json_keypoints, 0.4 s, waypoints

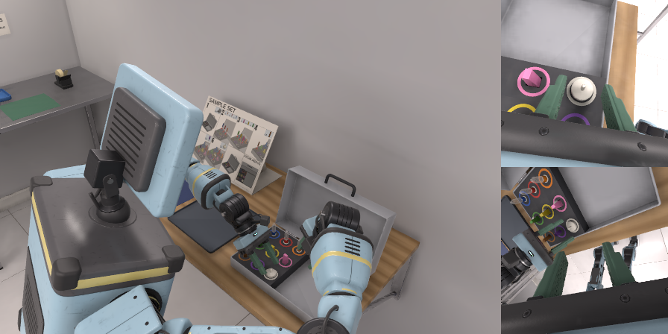R 502 -168 235, -2 42 -91, -3 -91 -41, 47. L 480 -25 75, 20 -67 -71, -97 -26 -2, 47. Base. Camera -18 -733 1022, 43 71 -56, 86 -52 0
{"right": {"points": [503.9, -217.6, 344.0, 502.8, -137.1, 248.8, 500.7, -198.3, 220.9]}, "left": {"points": [456.0, 56.3, 160.6, 447.1, -33.5, 74.6, 511.9, -15.9, 75.8]}, "base": [0.0, 0.0, 0.000]}

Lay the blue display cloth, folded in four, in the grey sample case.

{"right": {"points": [495.8, -196.0, 343.5, 514.0, -129.0, 240.0, 474.9, -180.6, 221.6]}, "left": {"points": [446.4, 72.7, 189.1, 437.0, -17.1, 103.1, 502.6, 0.7, 104.2]}, "base": [-0.5, -0.1, 0.000]}
